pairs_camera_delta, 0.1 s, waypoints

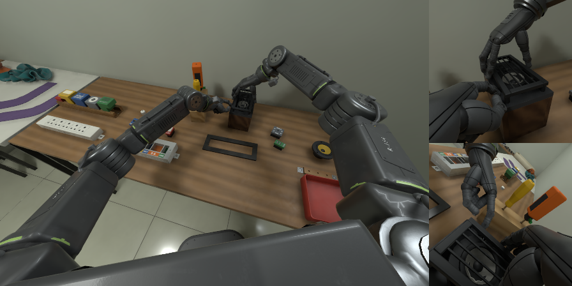R 135 -200 651, 0 60 80, -96 -23 17, 81, tips 13 -10 103, 18 89 104, 3 90 105, -11 90 102, -24 88 86. L 53 -117 621, 56 62 56, -29 77 -57, 0, tips 27 -66 79, 26 -94 99, 5 -34 54, -8 -32 49, -19 -32 46. Base. Camera 522, 0 -60 -80

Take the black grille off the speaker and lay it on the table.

R: position x=+0 y=+0 z=+0 rotation rx=+0.2 ry=+0.0 rz=+0.1 | L: position x=-1 y=+1 z=+2 rotation rx=-0.5 ry=-0.7 rz=+0.0 thumb thumb_x=+1 thumb_y=-1 thumb_z=+0 index index_x=-6 index_y=+2 index_z=+2 middle middle_x=+0 middle_y=+0 middle_z=+0 ring ring_x=+0 ring_y=+0 ring_z=+1 little little_x=+0 little_y=+0 little_z=+0 | base forward=+0 left=+0 turn_left=+0.0
